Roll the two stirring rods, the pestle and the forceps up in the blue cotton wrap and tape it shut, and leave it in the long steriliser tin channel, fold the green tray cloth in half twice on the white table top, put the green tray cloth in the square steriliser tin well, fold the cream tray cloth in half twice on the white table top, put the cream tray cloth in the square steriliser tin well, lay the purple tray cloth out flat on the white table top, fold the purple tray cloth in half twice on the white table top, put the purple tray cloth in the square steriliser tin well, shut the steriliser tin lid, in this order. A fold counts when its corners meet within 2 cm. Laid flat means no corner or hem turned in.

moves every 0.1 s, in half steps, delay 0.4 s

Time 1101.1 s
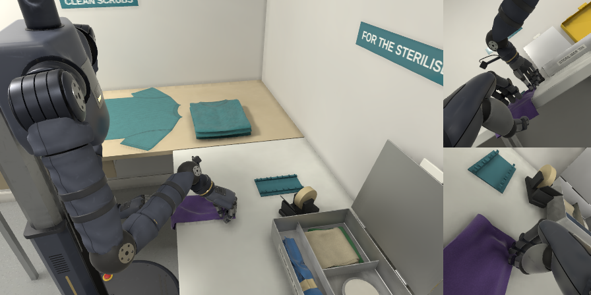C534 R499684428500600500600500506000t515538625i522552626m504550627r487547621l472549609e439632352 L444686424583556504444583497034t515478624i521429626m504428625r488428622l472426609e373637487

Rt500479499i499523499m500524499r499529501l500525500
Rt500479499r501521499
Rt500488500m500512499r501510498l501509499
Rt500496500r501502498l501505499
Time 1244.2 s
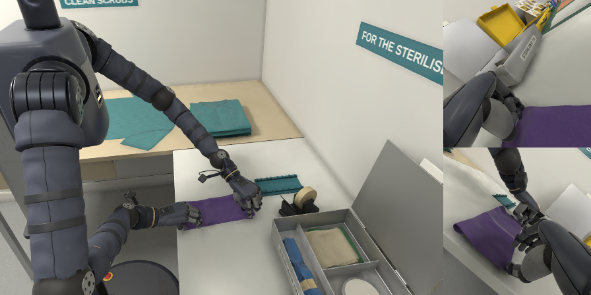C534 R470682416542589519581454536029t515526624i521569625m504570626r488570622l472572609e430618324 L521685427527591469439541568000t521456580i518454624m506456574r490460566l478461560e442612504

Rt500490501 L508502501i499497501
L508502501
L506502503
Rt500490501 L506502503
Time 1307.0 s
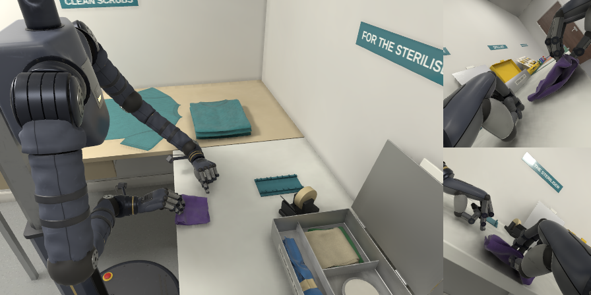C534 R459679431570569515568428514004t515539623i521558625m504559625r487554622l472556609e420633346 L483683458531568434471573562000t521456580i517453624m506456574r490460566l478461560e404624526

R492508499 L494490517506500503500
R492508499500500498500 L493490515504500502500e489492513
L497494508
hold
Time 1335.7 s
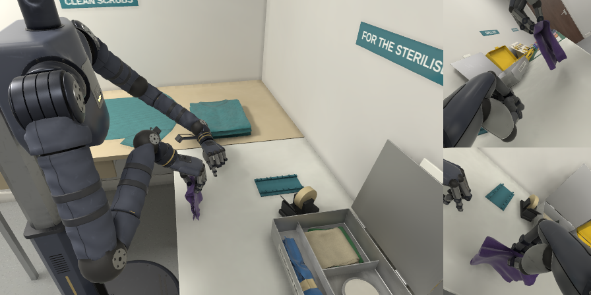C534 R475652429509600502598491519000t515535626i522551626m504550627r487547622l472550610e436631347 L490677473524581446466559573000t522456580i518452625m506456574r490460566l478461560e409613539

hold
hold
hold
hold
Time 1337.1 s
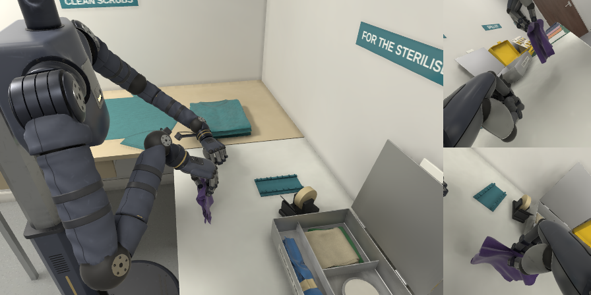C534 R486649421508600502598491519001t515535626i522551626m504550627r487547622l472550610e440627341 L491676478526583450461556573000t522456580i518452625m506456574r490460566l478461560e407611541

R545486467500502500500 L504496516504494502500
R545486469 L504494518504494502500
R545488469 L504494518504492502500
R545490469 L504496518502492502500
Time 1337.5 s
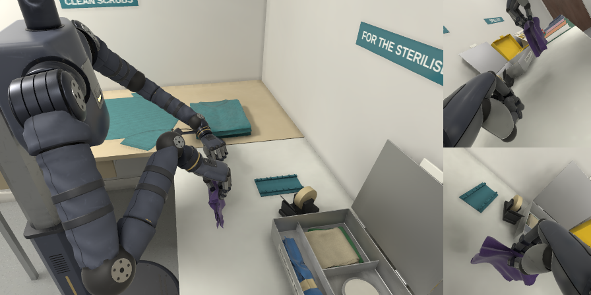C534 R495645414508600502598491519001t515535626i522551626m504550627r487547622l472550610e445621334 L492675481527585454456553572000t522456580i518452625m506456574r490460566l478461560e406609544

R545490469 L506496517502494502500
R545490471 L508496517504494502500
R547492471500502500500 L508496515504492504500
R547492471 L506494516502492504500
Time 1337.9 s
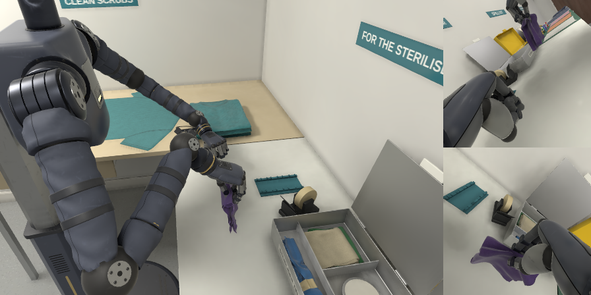C534 R506642407508600502598492519001t515535626i522551626m504550627r487547622l472550610e448616329 L493674485528586458451551571000t522456580i518452625m506456574r490460566l478461560e405607546

R545492471 L506494517502492502500
R545492469 L506496517504492502500
R545492473 L508496517504492502500
R548492475500502498500 L508496517502494504500
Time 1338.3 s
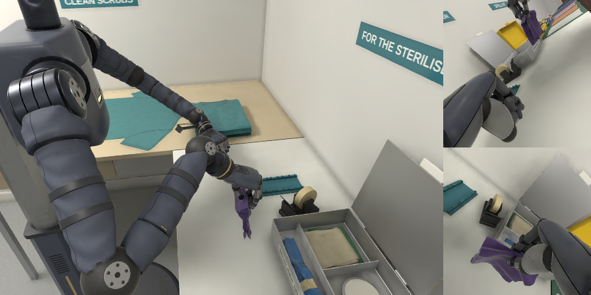C534 R516641401508600502598492518001t515535626i522551626m504550627r487547622l472550610e451611325 L494673489529588462446548570000t522456580i518452625m506456574r490460566l478461560e404605548

R546496479e516484498 L508496517502492504500
R545498485 L508496519504492502500
R541498490 L506496517504492502500
R539500492 L506496517502492504500
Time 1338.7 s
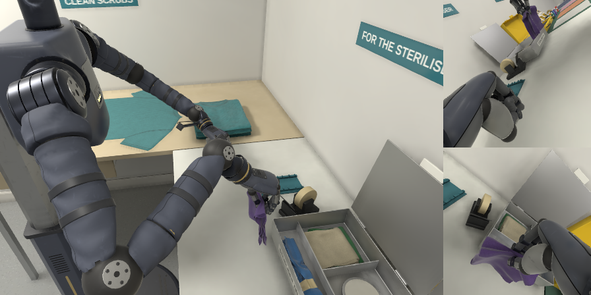C534 R526639394508600502598491518001t515535626i522551626m504550627r487547622l472550610e454608323 L496672493529589466442545567000t522456580i518452625m506456574r490460566l478461560e404603549

R540502494 L508496515502492504500
R540502496 L508496515502492504500
R538502496 L506496516502492504500
R536504496 L508496517504492502500
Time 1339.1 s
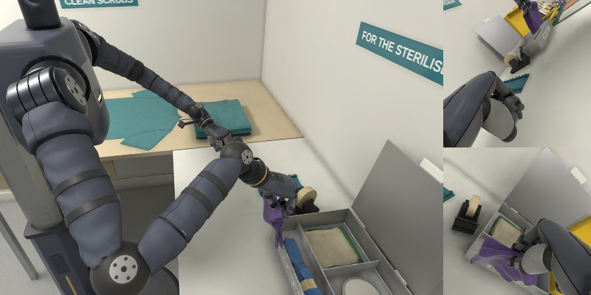C534 R536638391509600501598491517001t515535626i522551626m504550627r487547622l472550610e457605323 L497671497529591470437542565000t522456580i518452625m506456574r490460566l478461560e405600551

R532502499 L505498514504492502500
R528500499 L503498510502494502500
R516500498 L503498506
hold
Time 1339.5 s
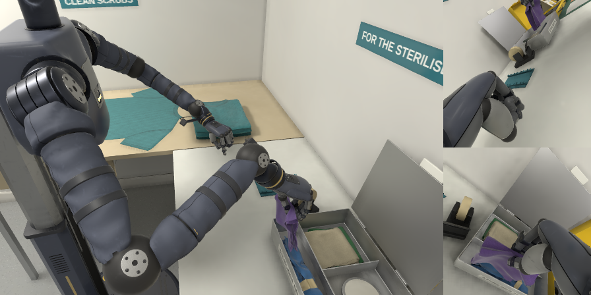C534 R545639390509600501598491517001t515535626i522551626m504550627r487547622l472550610e461605326 L499670501529592473432539562000t522456580i518452625m506456574r490460566l478461560e405597552

hold
hold
hold
hold
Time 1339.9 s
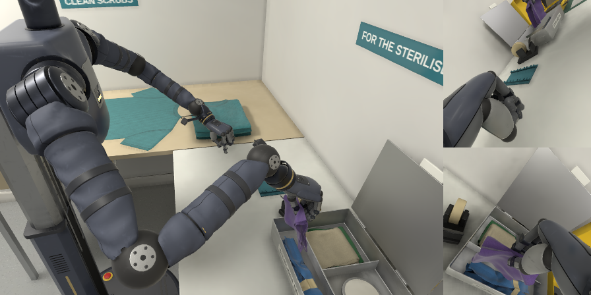C534 R549640390509600501598491517001t515535626i522551626m504550627r487547622l472550610e464606329 L500670503529593476429538560000t522456580i518452625m506456574r490460566l478461560e406595553

L500498500
R500498500e504502500 Le498504502
Re506508497 Le499506506
R500498500e508514497 Le499504510
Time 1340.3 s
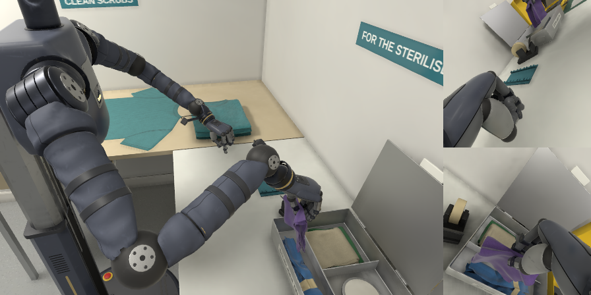C534 R549639390509600501598491517001t515535626i522551626m504550627r487547622l472550610e464606329 L500670503529593476429538560000t522456580i518452625m506456574r490460566l478461560e406595553

Re508518499 Le501504512
Re510522499 Le501504514
Re512524499 Le501506514
Re512526499 Le501506514
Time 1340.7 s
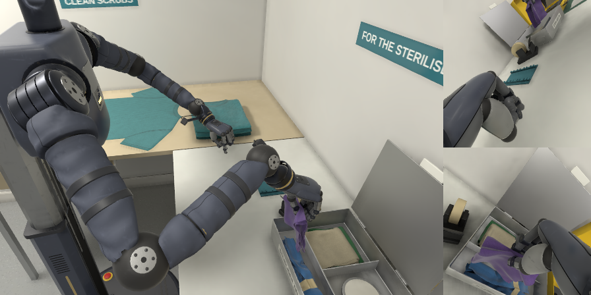C534 R549639390509600501598491517001t515535626i522551626m504550627r487547622l472550610e464606328 L500670503529593476429538560000t522456580i518452625m506456574r490460566l478461560e406596554

Re512526501 Le501506514
Re512526501 Le501506512
Re512524501 Le501506512
Re510522501 Le501506510
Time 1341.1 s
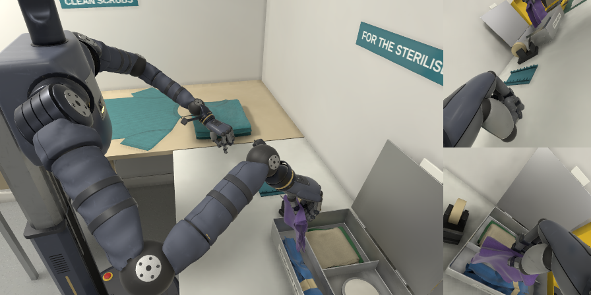C534 R549639390509600501598491517001t515535626i522551626m504550627r487547622l472550610e466611328 L500670503529593476429538560000t522456580i518452625m506456574r490460566l478461560e406597557

R500500500e508520501 L500500500e501504508
R500500500500500502500e506514501 Le501504506
R500500500e504510502
hold
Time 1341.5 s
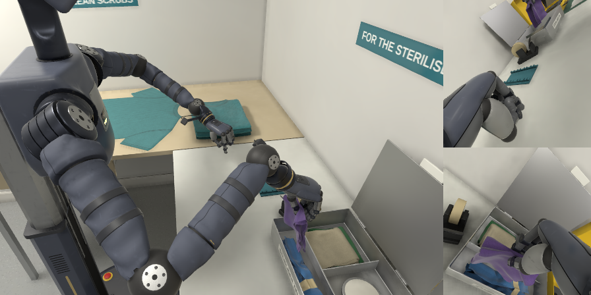C534 R549639390509600501598491517001t515535626i522551626m504550627r487547622l472550610e468617328 L500670503529593476429538560000t522456580i518452625m506456574r490460566l478461560e406599560

hold
hold
hold
hold
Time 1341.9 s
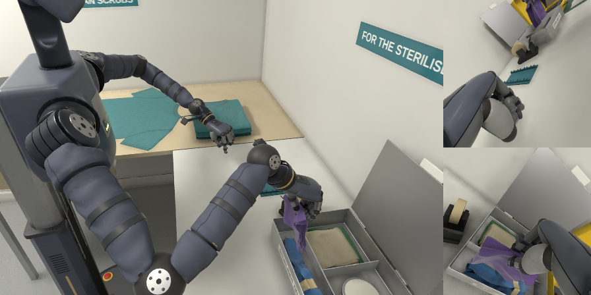C534 R549639390508600502598492517001t515535626i522551626m504550627r487547622l472550610e470620328 L500670503529593476429538560000t522456580i518452625m506456574r490460566l478461560e406599561

hold
R502512500
R504522500
R506526501
R508528501
R508528501
R508528501498500502500
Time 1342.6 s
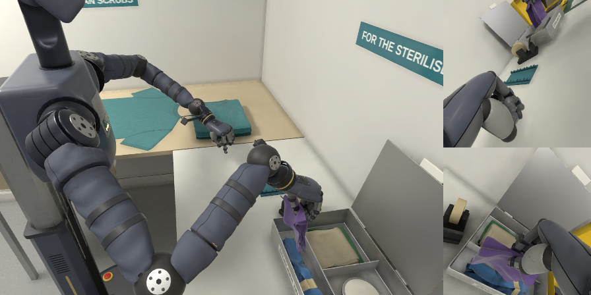C534 R550640390508600502598492517001t515535626i522551626m504550627r487547622l472550610e470621328 L500670503529593476429538560000t522456580i518452625m506456574r490460566l478461560e406599561

R510526501
R512522503
R514518503500500502500
R515516505
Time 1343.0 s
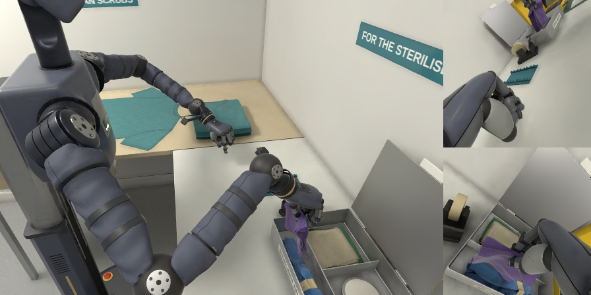C534 R551646390508600502598492517001t515535626i522551626m504550627r487547622l472550610e469623329 L500670503529593476429538560000t522456580i518452625m506456574r490460566l478461560e406600561

R516516502500500504500
R516516502498500504500
R517516504498500504500
R517516504
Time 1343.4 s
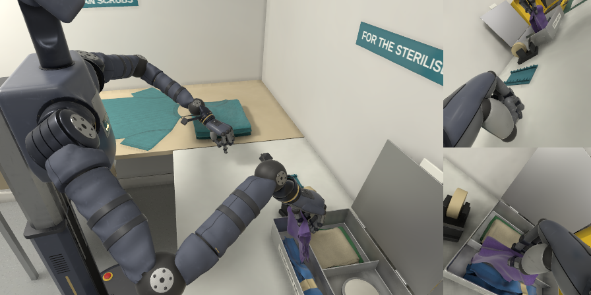C534 R554652390506600501598494517001t515535626i522551626m504550627r487547622l472550610e470624332 L500670503529593476429538560000t522456580i518452625m506456574r490460566l478461560e406600561

R516514502500500502500
R516516502498500504500
R516516502498500504500
R517514504498500504500
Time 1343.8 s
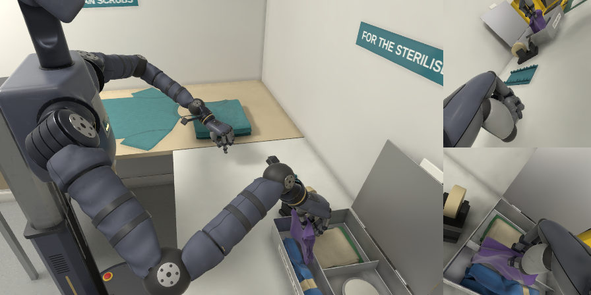C534 R557655391503600500598497517001t515535626i522551626m504550627r487547622l472550610e472625335 L500670503529593476429538560000t522456580i518452625m506456574r490460566l478461560e406600561

R517512504500500504500
R518512502500500504500
R518510502498500504500
R519510504498500504500
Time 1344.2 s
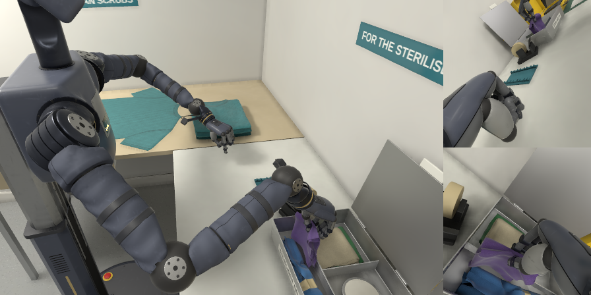C534 R561659391500600500599500517001t515535626i522551626m504550627r487547622l472550610e474625339 L500670503529593476429538560000t522456580i518452625m506456574r490460566l478461560e406599561

R519510504498500504500
R515510505500500504500
R508504501500500502500
hold
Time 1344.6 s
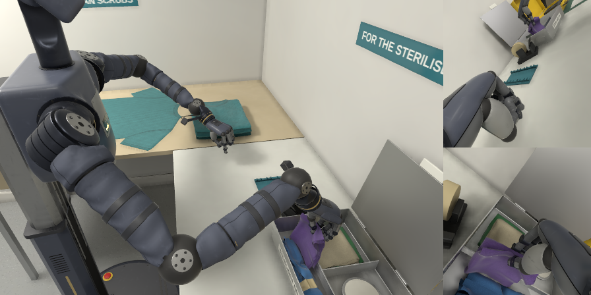C534 R565662392497600499598504517001t515535626i522551626m504550627r487547622l472550610e477625343 L500670503529593476429538560000t522456580i518452625m506456574r490460566l478461560e406600561

hold
hold
hold
hold
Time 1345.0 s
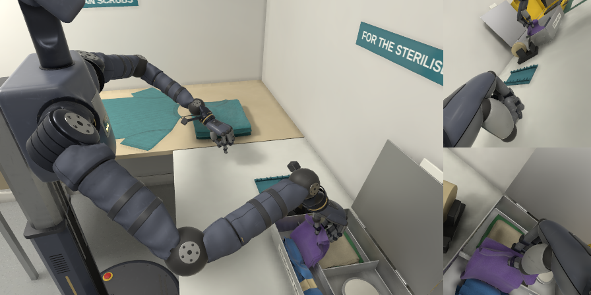C534 R568663393494600499598506517001t515535626i522551626m504550627r487547622l472550610e480624346 L500670503529593476429538560000t522456580i518452625m506456574r490460566l478461560e406600561

R506506501
R512510503500500502500
R514510503
R514510503
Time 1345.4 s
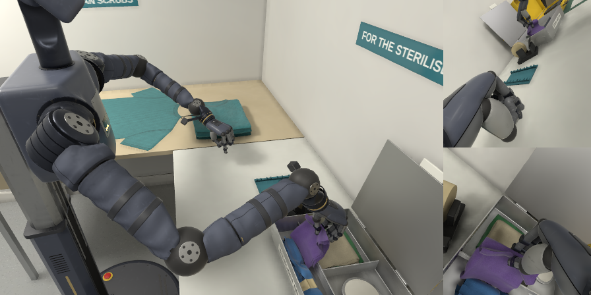C534 R568663393494600499598506517001t515535626i522551626m504550627r487547622l472550610e480624346 L500670503529593476429538560000t522456580i518452625m506456574r490460566l478461560e406600561

R514510503498500500500
R514512503498500502500
R514512503
R514510503
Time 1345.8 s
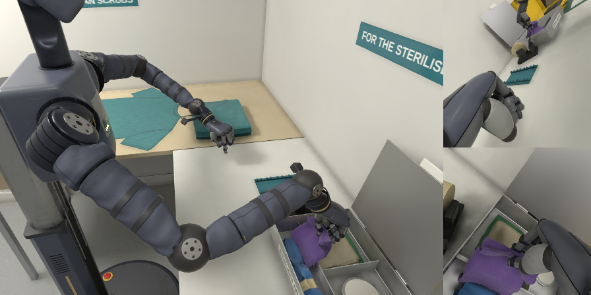C534 R570665393493600499598507517001t515535626i522551626m504550627r487547622l472550610e481624349 L500670503529593476429538560000t522456580i518452625m506456574r490460566l478461560e406600561

R514510503500500500500
R514512503500500502500
R514510503
R515510505
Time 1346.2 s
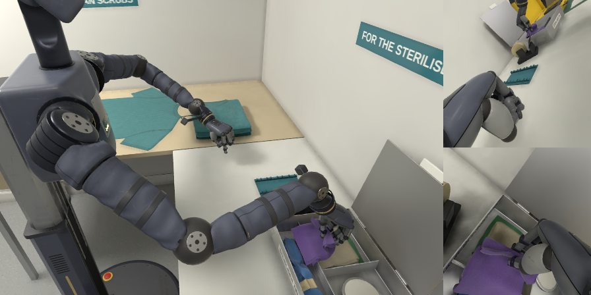C534 R573668394492600498598509517001t515535626i522551626m504550627r487547622l472550610e483623352 L500670503529593476429538560000t522456580i518452625m506456574r490460566l478461560e406600561

R514508503
R514506501
R512506503
R508506503
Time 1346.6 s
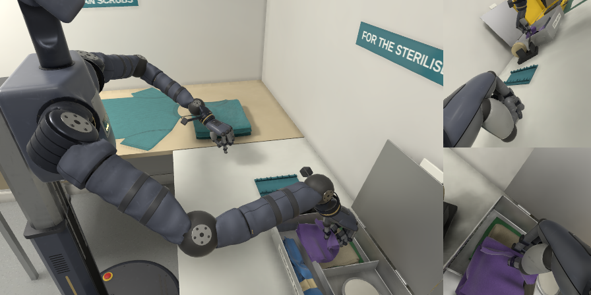C534 R577670394491600498598510517000t515535626i522551626m504550627r487547622l472550610e485622356 L500670503529593476429538560000t522456580i518452625m506456574r490460566l478461560e406600561

R506502501
hold
hold
hold
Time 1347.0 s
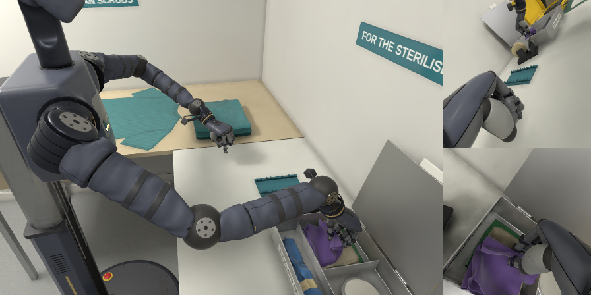C534 R580672395490600498598510517001t515535626i522551626m504550627r487547622l472550610e487620360 L500670503529593476429538560000t522456580i518452625m506456574r490460566l478461560e406600561

hold
R504502500
R510504501
R510504503
R510504501500500498500
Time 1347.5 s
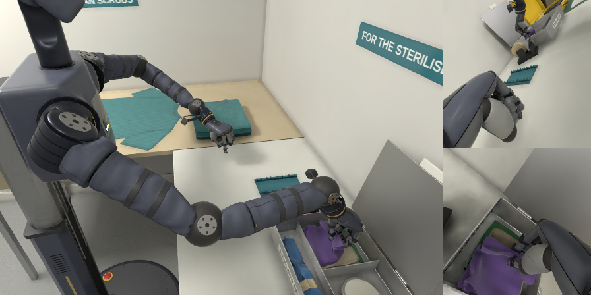C534 R581672395491600498598509517000t515535626i522551626m504550627r487547622l472550610e487620360 L500670503529593476429538560000t522456580i518452625m506456574r490460566l478461560e406600561

R512502499500500496500
R510502501500500496500
R510502501502500496500
R510500501
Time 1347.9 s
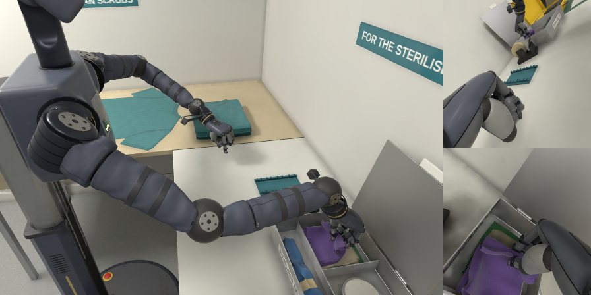C534 R582673395491600498598510517001t515535626i522551626m504550627r487547622l472550610e488619362 L500670503529593476429538560000t522456580i518452625m506456574r490460566l478461560e406600561

R508500501500500498500
R508500501500500496500
hold
R502500500
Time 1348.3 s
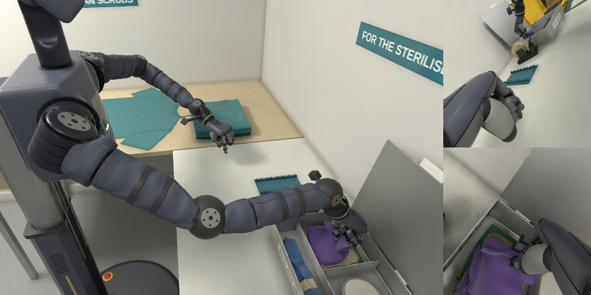C534 R585674395493600499598507517001t515535626i522551626m504550627r487547622l472550610e489618364 L500670503529593476429538560000t522456580i518452625m506456574r490460566l478461560e406600561

hold
hold
hold
hold
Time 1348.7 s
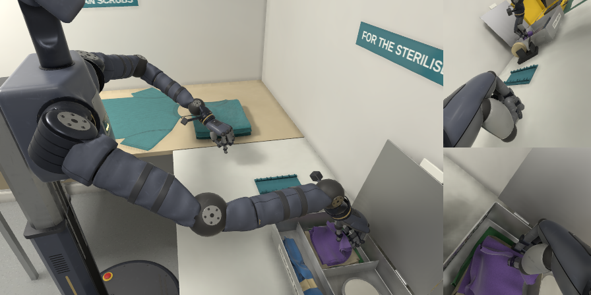C534 R586674395495600499598505517001t515535626i522551626m504550627r487547622l472550610e490618365 L500670503529593476429538560000t522456580i518452625m506456574r490460566l478461560e406600561

R500498498502500498500
R500498498502500496500t501509497i499500499m500501499r500505500l499505501
R500500500501500494500t500497498i499512501m500511499r500513501l499513501
R500500502501500492500t500489499i499518501m500515500r500522500l500519500
R502500500501500490500t500486499i500517499m500518499
R504498500503500488500i500510499l501507499
R502498500503500488500t500496500m500506499r500504500l501506499
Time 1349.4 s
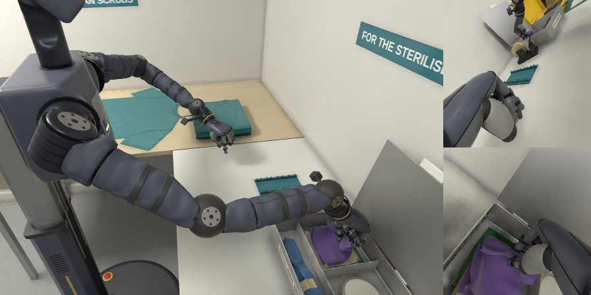C534 R587674395497600499598503517001t515535626i522552626m504550627r487548622l472550610e489618364 L500670503529593476429538560000t522456580i518452625m506456574r490460566l478461560e406600561

R504496502503500486500
R504498500503500486500r500501500
R504498502503500488500
R504498502503500488500
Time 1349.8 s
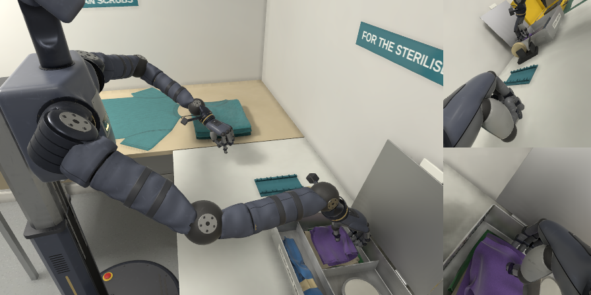C534 R587674396505600500598495517030t515524624i521570626m504569625r487569622l472568610e487621362 L500670503529593476429538560000t522456580i518452625m506456574r490460566l478461560e406600561

R504494502503500486500
R502494500503500488500
R500494500503500490500
R502494500501500492500
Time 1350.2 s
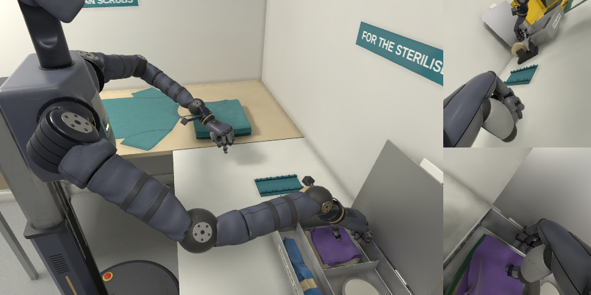C534 R589673396515599502597485517032t515523625i521571626m504570625r487571622l472573609e484624359 L500670503529593476429538560000t522456580i518452625m506456574r490460566l478461560e406600561

R502492500501500492500
R502486500503500492500
R500484500501500492500
R498480500e499498486
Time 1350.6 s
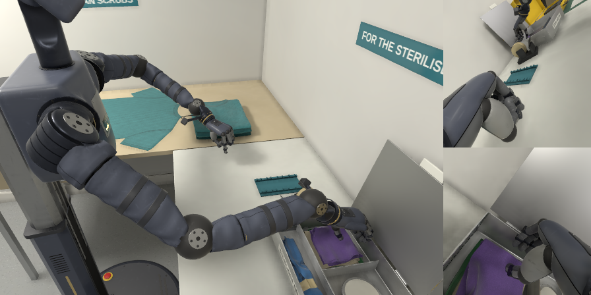C534 R590672396524597504596476517032t515523625i521571626m504570625r487571622l472573609e482627357 L500670503529593476429538560000t522456580i518452625m506456574r490460566l478461560e406600561

R496476498500500498500
R496470498
R492466499
R488464497
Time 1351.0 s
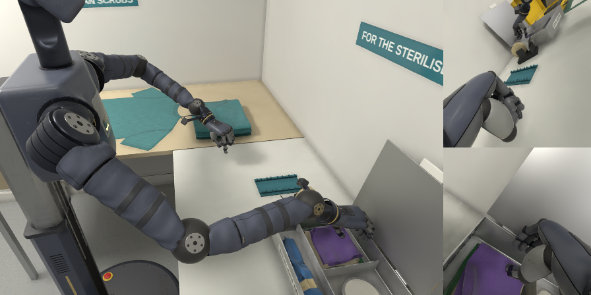C534 R590669396530595505594470517032t515523625i521571626m504570625r487571622l472573609e480628355 L500670503529593476429538560000t522456580i518452625m506456574r490460566l478461560e406600561

R486466497
R488472499
R490480499
R494490499
